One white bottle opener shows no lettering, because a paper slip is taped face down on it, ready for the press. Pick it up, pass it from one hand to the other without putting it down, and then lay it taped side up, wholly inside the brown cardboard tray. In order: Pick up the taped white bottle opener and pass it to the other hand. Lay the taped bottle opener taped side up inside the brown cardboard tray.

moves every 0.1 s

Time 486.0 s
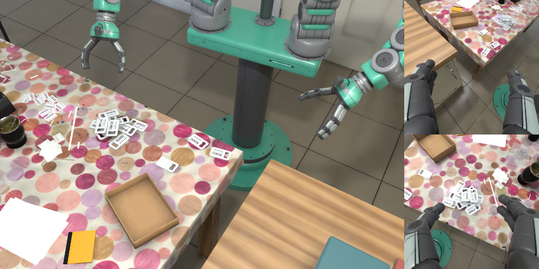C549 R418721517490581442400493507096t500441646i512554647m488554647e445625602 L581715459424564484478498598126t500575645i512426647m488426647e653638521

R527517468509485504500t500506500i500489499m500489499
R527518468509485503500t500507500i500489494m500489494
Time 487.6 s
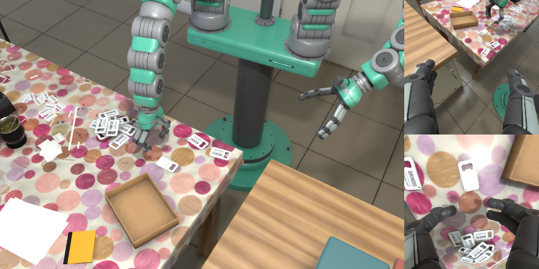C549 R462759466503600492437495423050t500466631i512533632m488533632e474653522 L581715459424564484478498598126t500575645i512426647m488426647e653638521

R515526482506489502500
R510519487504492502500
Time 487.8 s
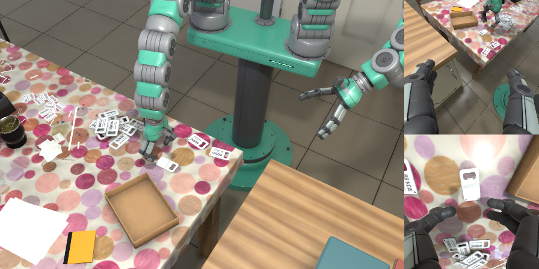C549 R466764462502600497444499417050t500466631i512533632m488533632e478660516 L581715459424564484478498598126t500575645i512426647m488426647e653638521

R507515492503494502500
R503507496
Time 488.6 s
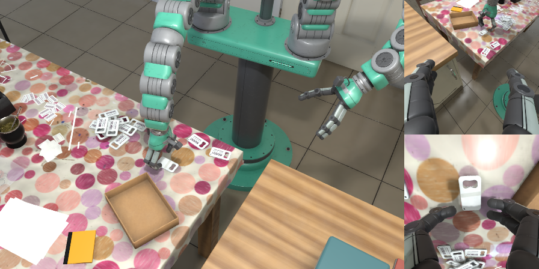C549 R467771460500600500448500415050t500466631i512533632m488533632e480666512 L581715459424563484478498598126t500575645i512426647m488426647e653638521

R500514501500501500500
R500513501
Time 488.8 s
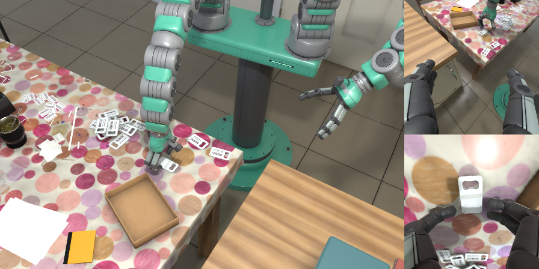C549 R467773460500600500448500415050t500466631i512533632m488533632e480668511 L581715459424563484478498598126t500575645i512426647m488426647e653638521

R500511501
R500508501
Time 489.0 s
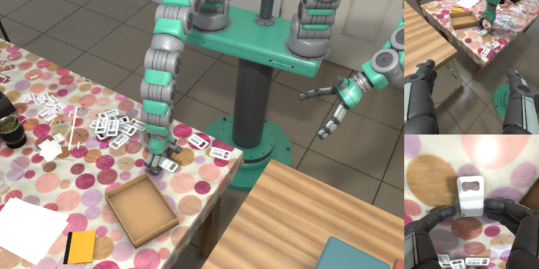C549 R467776461500600500447500415050t500466631i512533632m488533632e480669511 L581715459424563484478498598126t500575645i512426647m488426647e653638521

R500505500
R500504500i500500501m500500501
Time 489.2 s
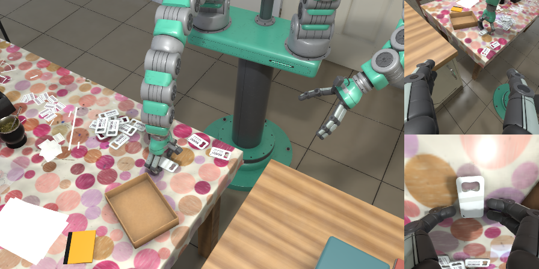C549 R467776460500600500447500415050t500465630i512533631m488533631e480669511 L581715459424563484478498598126t500575645i512426647m488426647e653638521

Rt500501501
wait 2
Rt500505500i500495500m500495500 L494501500498501500500t500494500i500506500m500506500
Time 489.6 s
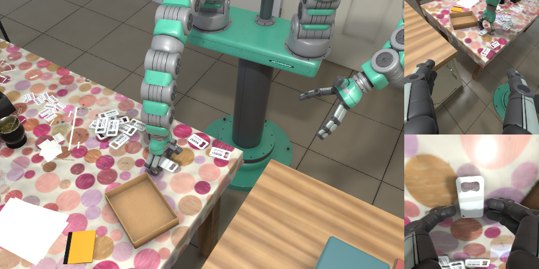C549 R467776461500600500447499415050t500466630i512533631m488533631e480669511 L581715459424563484478498598126t500575645i512426647m488426647e653638521

Rt500505499i500495499 L486502500496503499500t500489500i500511500m500511500
Rm500495499 L479503500494505498500t500488500i500512500m500512500
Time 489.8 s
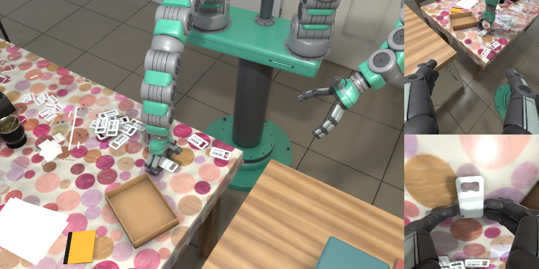C549 R467777460500600499447499415044t500469630i512530631m488530631e480669511 L578715459424563484480501598121t500570646i512432647m488432647e652638520

Rt500503500i500495500m500495500 L474504501493506498500t500490500i500511500m500511500
Rt500506500i500495500m500495500 L470504500491506498500t500493500i500511500m500511500
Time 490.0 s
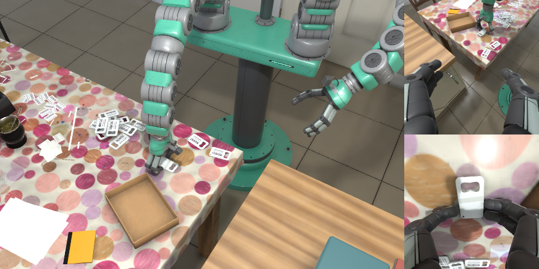C549 R467777460500600500447499415040t500471629i512528630m488528630e480670511 L573716459425564485485506599107t500563646i512439647m488439647e649638519

L468504499490506498500t500494500i500511500m500511500
Rt500499500i500499500m500499500 L466504501490507499500t500495500i500511500m500511500
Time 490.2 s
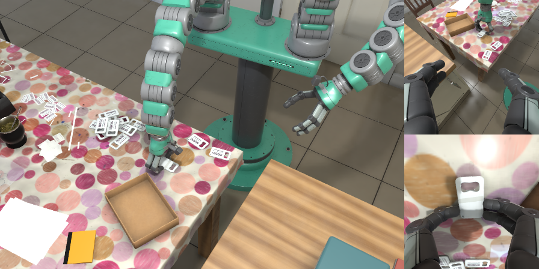C549 R467777461500600500447500415036t500473629i512526630m488526630e480670511 L566717459425564483490513599096t500559646i512445647m488445647e645639517

Rt500501499i500498499m500498499 L466505501490507499500t500494500i500511500m500511500
R500501500t500502499 L466505501490507498500t500493500i500511500m500511500
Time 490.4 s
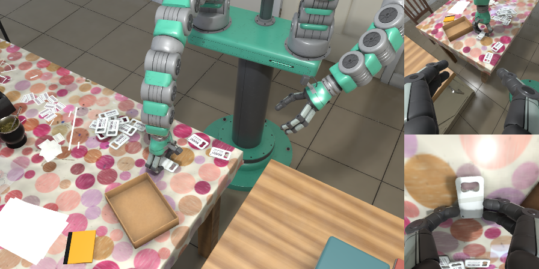C549 R467777460500600500447500415037t500472629i512526630m488526630e480670511 L559718459425564483495521598087t500556646i512452647m488452647e642641515

R500498501i500498500m500498500 L466505501490507498500t500492500i500504500m500504500
R500495501 L467505500490506498500t500491500i500505500m500505500
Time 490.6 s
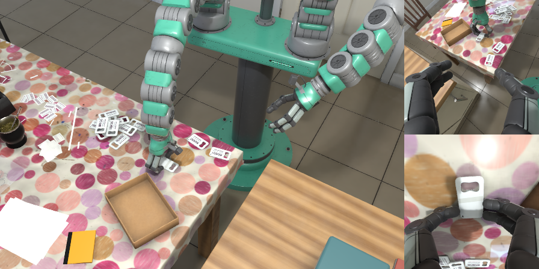C549 R467776461500600500447500415036t500473629i512525630m488525630e480669511 L551719459425564482501528596077t500551646i512457647m488457647e637641513

R500492500t500503500i500497500m500497500 L467505501490507498500t500491500i500504500m500504500
R500489500t500503499 L467505500490507498500t500491500
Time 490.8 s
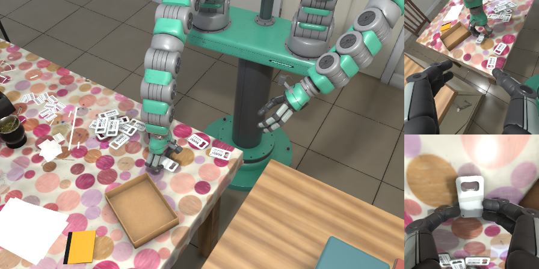C549 R467775461500600500447500415035t500473629i512525630m488525630e480668511 L544720459425564482506534594070t500546646i512459647m488459647e633642511

R500486500t500504499i500496499m500497499 L467505500490506498500t500500499i500503500m500503500
R500484500497499499500m500496499 L467506501490506498500t500500499i500501500m500501500
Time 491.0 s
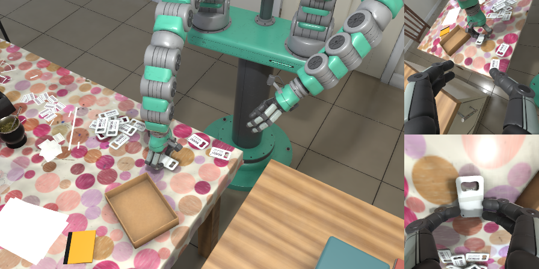C549 R467772461500600500447500415034t500473629i512525630m488525630e480666512 L537722459425564481512541590064t500542646i512460647m488460647e628643509

R500482500492497498500t500505498i500495498 L467506500490507498500t500499500i500501500m500501500
R499481501488496498500t500506497m500495498 L467506500490507498500t500493499i500504499m500504499
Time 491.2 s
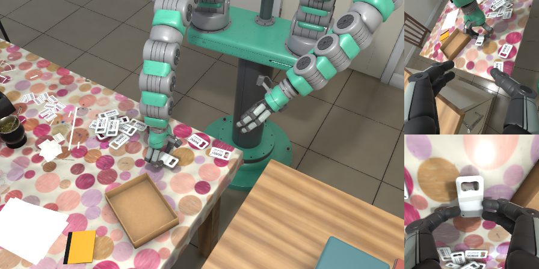C549 R467768461501600495449496414034t500473630i512525630m488525630e479662515 L530723459425563480517547587065t500543645i512461647m488461647e623645507

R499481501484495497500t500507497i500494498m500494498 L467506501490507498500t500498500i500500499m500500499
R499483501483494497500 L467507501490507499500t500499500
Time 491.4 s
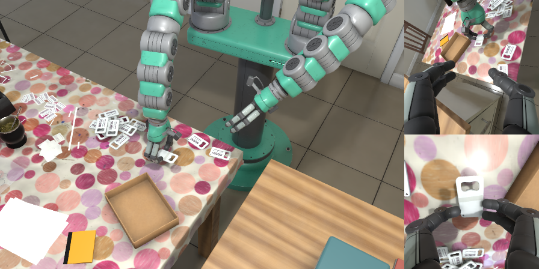C549 R467764460503599483452487413034t500473629i512525630m488525630e476657521 L523724459425563480523553582059t500539645i512463646m488463646e617646506

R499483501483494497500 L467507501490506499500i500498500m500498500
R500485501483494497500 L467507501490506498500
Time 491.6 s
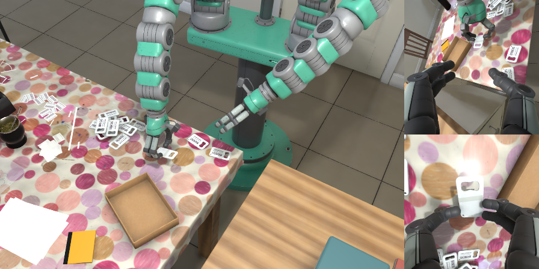C549 R467761460506596472455477413034t500473630i512524630m488525630e472653528 L516726459425562479527558577062t500540645i512461646m488461646e612648504

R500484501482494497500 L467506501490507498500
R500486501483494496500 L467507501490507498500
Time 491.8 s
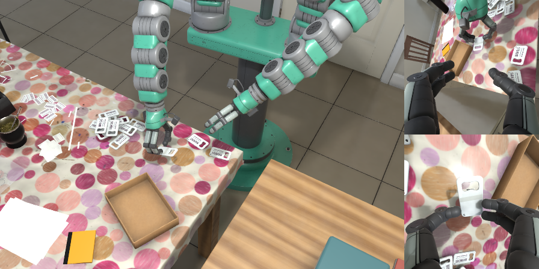C549 R467758460510591460459467415028t500477628i512522629m488522629e467651535 L508727459425562479532563571062t500540645i512461646m488461646e606649502

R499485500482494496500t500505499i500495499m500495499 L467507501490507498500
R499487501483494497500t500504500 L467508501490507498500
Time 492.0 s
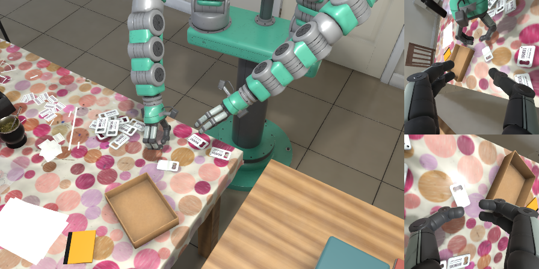C549 R467754460515585449461457418022t500480627i512519629m488519629e460652542 L501729459425562479537567564062t500540645i512461646m488461646e600651501

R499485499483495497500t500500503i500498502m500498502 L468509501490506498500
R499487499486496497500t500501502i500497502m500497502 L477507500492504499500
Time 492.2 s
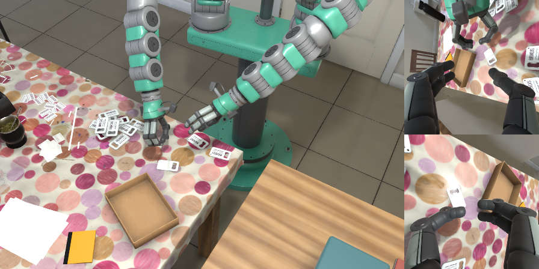C549 R467751460518577439463448423018t500482628i512517629m488517629e453655550 L494730459424562478541571557062t500540645i512461646m488461646e594653500

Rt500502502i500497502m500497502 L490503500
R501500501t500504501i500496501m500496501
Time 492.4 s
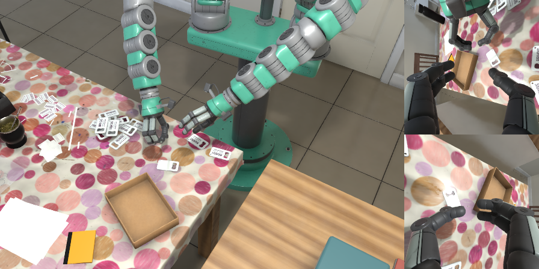C549 R467749459520573435464444426017t500482629i512516630m488516630e450658554 L492731459424561477543573554062t500540645i512461646m488461646e592654500

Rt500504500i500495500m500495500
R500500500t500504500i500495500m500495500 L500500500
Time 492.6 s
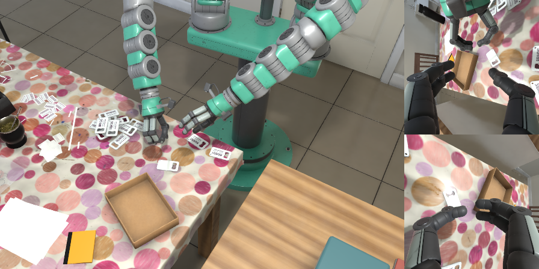C549 R467749459520573435464444426012t500484630i512513631m488513631e450658554 L492731459424561477542573554062t500540645i512461646m488461646e592654500

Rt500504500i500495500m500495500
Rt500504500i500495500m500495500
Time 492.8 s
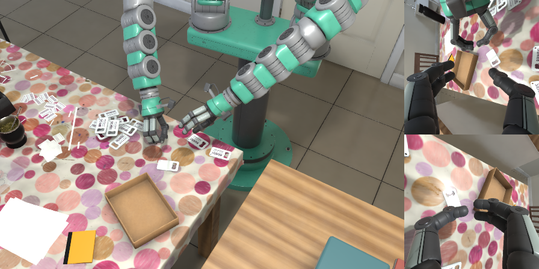C549 R467749459520573435464444425007t500487630i512510631m488510631e450658554 L492731459424561477542573554062t500540645i512461646m488461646e592654500

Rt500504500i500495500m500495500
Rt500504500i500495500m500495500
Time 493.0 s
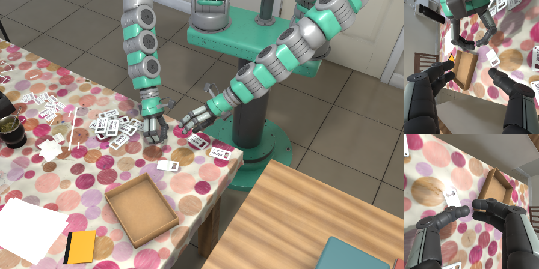C549 R467749459520573435464444425002t500489630i512508631m488508631e450658554 L492731459424561477542573554062t500540645i512461646m488461646e592654500

R500502500501500501500t500494500i500508500m500508500 L503498500
R500504499504499502500t500487501i500515500m500515500 L508496499
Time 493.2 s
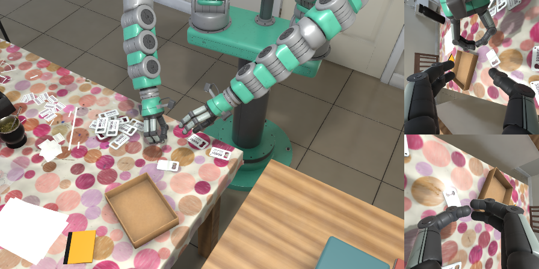C549 R467749459520574435464444425000t500490630i512507631m488507631e450658553 L492731459424561477542573554062t500540645i512461646m488461646e592654500

R500507498507498503500t500482499i500517499m500517499 L515492498
R500509498510498504500t500482502i500517501m500517501 L522489498
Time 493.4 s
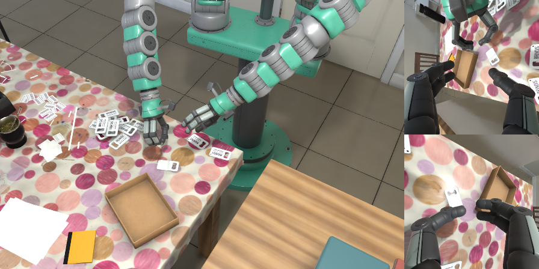C549 R467751459520577440466447422021t500479630i512518631m488518631e453656550 L495729459424561477542573554062t500540645i512461646m488461646e595653500

R499510497513497505500t500487500i500515501m500515501 L526488496
R500511497514497506500t500492501 L525490494
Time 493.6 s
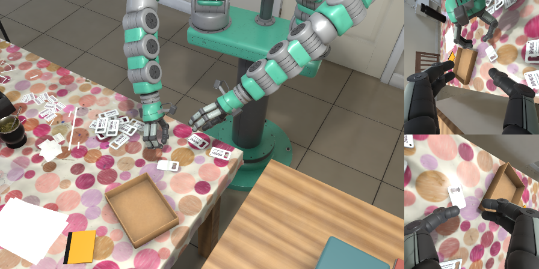C549 R467753459518583447470454417040t500469631i512527631m488527631e457654544 L501727458424561477542573554062t500540645i512461646m488461646e600651501

R501513497515497506500 L520492494
R500514497515497506500 L514495495
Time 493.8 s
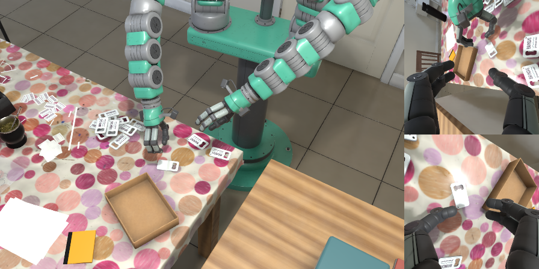C549 R467756459515589457474462411048t500466631i512532632m488532632e462654537 L505725457424561476542573554062t500540645i512461646m488461646e604650502

R500513497515497506500 L509498496
R501514497515497507500
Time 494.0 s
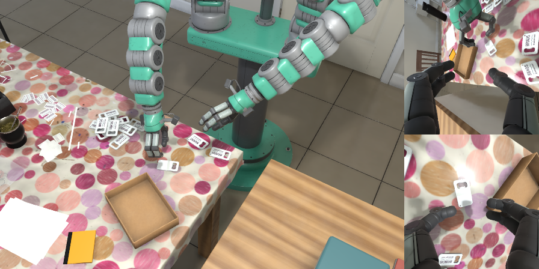C549 R467759458512594467477471407049t500466631i512532632m488532632e467655530 L507725456424561477542573554062t500540645i512461646m488461646e606650502

R501515497515496507500 L501500499
R501513496514496506500
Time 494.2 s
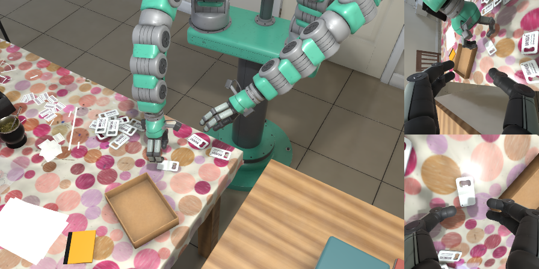C549 R467762458508597478482480404050t500466631i512532632m488532632e472657523 L507725456424561477542573554062t500540645i512461646m488461646e606650502

R501514498514497506500
R501511498512498505500
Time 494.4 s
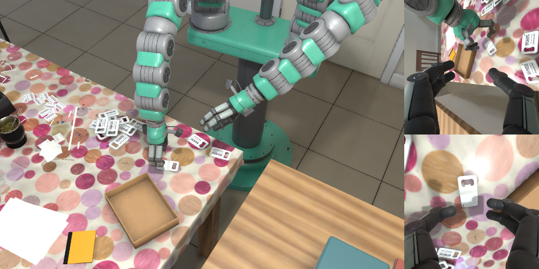C549 R467765458505599488484489402050t500466631i512532632m488532632e476661517 L507725456424561477542573554062t500540645i512461646m488461646e606650502

R501510499510498504500
R500507499507498503500
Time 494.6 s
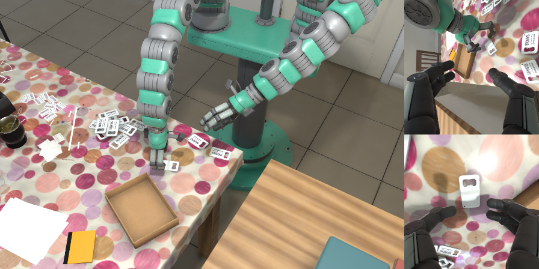C549 R467767458502600496486497401050t500466631i512532632m488532632e479665513 L507725456424561477542573554062t500540645i512461646m488461646e606650502

R500504499504499502500
hold
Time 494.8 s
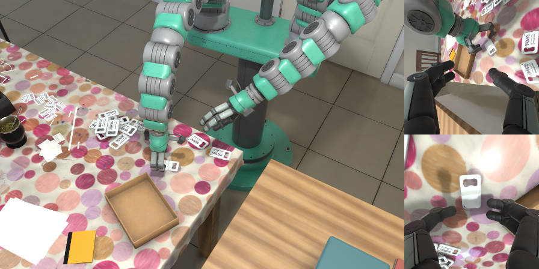C549 R467768458501600499487500401050t500466631i512532632m488532632e481667511 L507725456424561477542573554062t500540645i512461646m488461646e606650502

hold
hold
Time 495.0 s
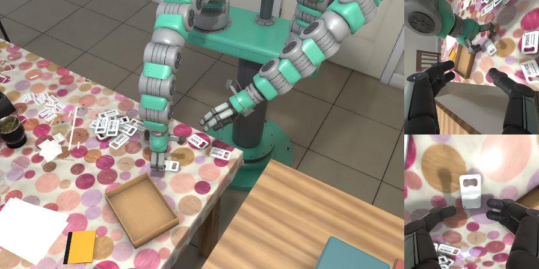C549 R467768458500600500487500401050t500466631i512532632m488532632e481667511 L507725456424561477542573554062t500540645i512461646m488461646e606650502

R500506500
R500511501
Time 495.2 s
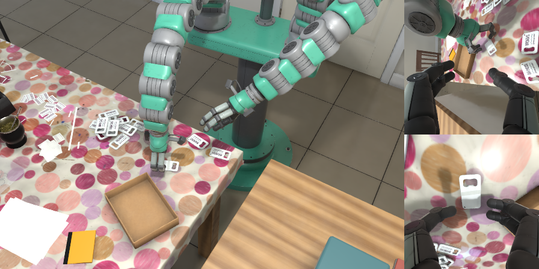C549 R467769457500600500487500401050t500466631i512532632m488532632e481667511 L507725456424561477542573554062t500540645i512461646m488461646e606650502

R500514501
R500514501500500501500
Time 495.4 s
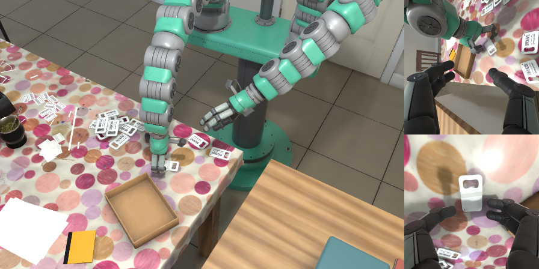C549 R467772458500600500487500401050t500466631i512532632m488532632e481669510 L507725456424561477542573554062t500540645i512461646m488461646e606650502

R500513500
R500510499
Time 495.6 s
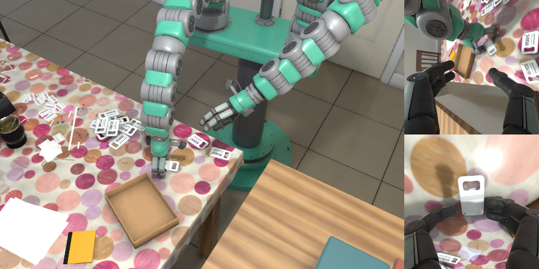C549 R467775458500600500487500401050t500466631i512532632m488532632e481671509 L507725456424561477542573554062t500540645i512461646m488461646e606650502

R500507499500500500500
R500505500
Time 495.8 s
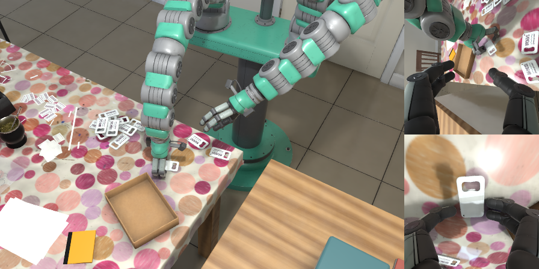C549 R467776458500600500487500401049t500466630i512532631m488532631e481672509 L507725456424561477542573554062t500540645i512461646m488461646e606650502

Ri500501501m500501501
hold
Ri500501502
Rm500501502
Rt500503499i500498500m500498500 L500499500
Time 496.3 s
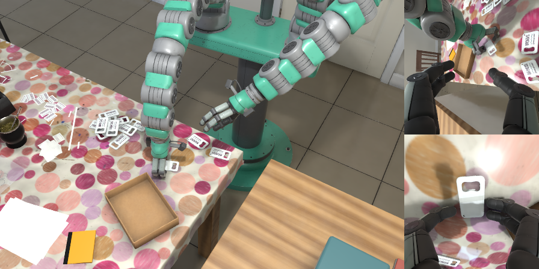C549 R467776458500600500487500401049t500466630i512532631m488532631e481672509 L507725456424561477542573554062t500540645i512461646m488461646e606650502

Rt500505500i500495500m500495500 L499497500
L498495500
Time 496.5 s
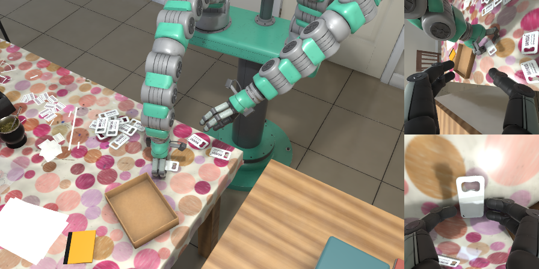C549 R467777458499600500487500401046t500468630i512531630m488531631e481672509 L507724456424561477542573554062t500540645i512461646m488461646e606650502

Rt500503500i500495500m500495500 L497493501501499499500
Rt500506500i500495500m500495500 L497492501
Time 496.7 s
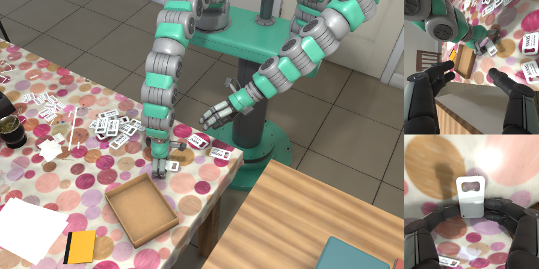C549 R467777458499600500487500401041t500470630i512528630m488528630e481672509 L507723456425562477542572555062t500540645i512461646m488461646e605648503

Ri500495500m500495500 L496490501500498500500
L495489502500498500500
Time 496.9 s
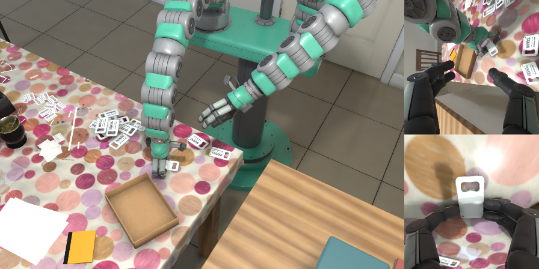C549 R467777458500600500487500401037t500473629i512526630m488526630e481672509 L506720457425562476542572555062t500540645i512461646m488461646e604646504

Rt500499500i500500501m500499500 L494490503501498499500
Rt500502499i500498500m500498500 L493492503
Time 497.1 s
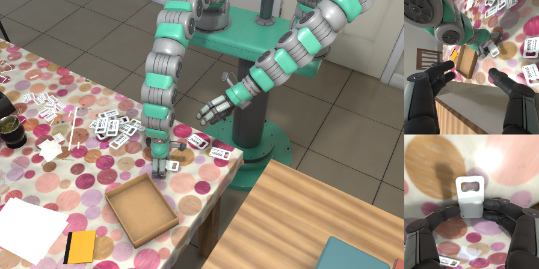C549 R467777458500600500487500401036t500473629i512526630m488526630e481672509 L505718457426562475541572556062t500540645i512461646m488461646e602643505

R500501500 L491495504501499499500
R500499500t500503499 L490498504501498500500
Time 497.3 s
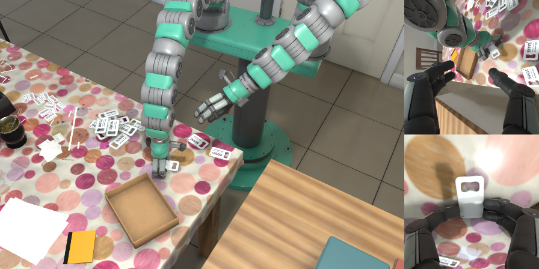C549 R467777458500600500487500401036t500472629i512526630m488526630e481672509 L503717458427563475542571557062t500540645i512461646m488461646e600641506

R500496500i500497500m500497500 L490502504501498500500
R500492500 L491506504
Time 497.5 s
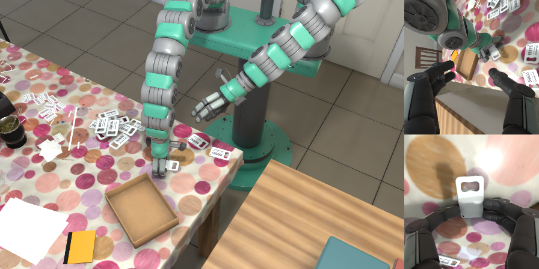C549 R467776458500600500487500401035t500473629i512525630m488525630e481672509 L501717459427563474541570558062t500540645i512461646m488461646e597640506

R500488499t500503499m500497499 L491508504501499499500
R500486499t500504499i500497499m500497499 L491508503501498499500
